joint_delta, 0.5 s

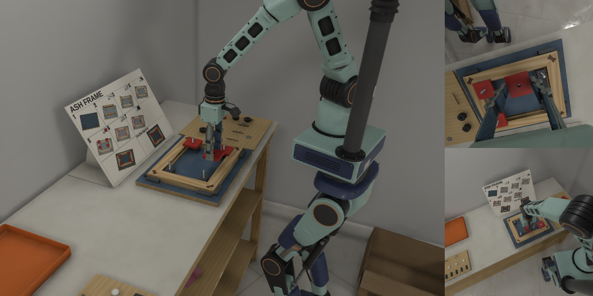R joints -73 27 -34 119 22 40 9, 325 286 100, 0 -1 -100, -27 96 -1, 57. Torso joints 402. Base. Camera -371 1191 772, 51 -70 -50, -80 -61 4

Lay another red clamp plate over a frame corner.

R462559526418523524564491 B500500500
